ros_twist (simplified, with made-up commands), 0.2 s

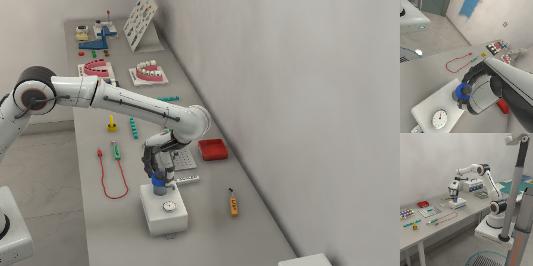R 596 -129 131, 0 0 -100, -11 99 0, 48, tips 22 31 177, 34 100 178, 8 101 177, -14 61 79, -31 60 72. Base. Camera 40 -1182 1028, 47 71 -52, 84 -54 3

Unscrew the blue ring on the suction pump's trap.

twist: {linear: {x: 0.000, y: 0.000, z: 0.000}, angular: {x: -0.01, y: 0.00, z: -0.04}}
gripper: {position: 0.049}
thumb: {thumb_x: -0.010, thumb_y: -0.153, thumb_z: 0.039}
index: {index_x: 0.012, index_y: 0.085, index_z: 0.019}
middle: {middle_x: 0.001, middle_y: 0.073, middle_z: 0.020}
ring: {ring_x: 0.000, ring_y: 0.000, ring_z: 0.000}
little: {little_x: 0.000, little_y: 0.000, little_z: 0.000}
cmd_vel: {linear: {x: 0.000, y: 0.000}, angular: {z: 0.00}}
